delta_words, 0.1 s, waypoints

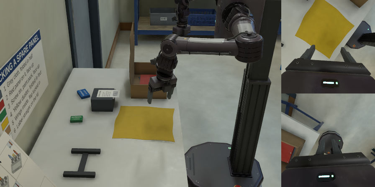R 253 762 1962, 0 100 0, 83 0 56, 22. L 81 739 1251, -12 97 23, 90 1 43, 88. Base. Camera 1714, 0 50 87, 100 0 0

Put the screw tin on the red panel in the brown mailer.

R left 4 up 1 near 5 tipaway 0 L left 4 down 4 near 5 ccw 1 B561567385
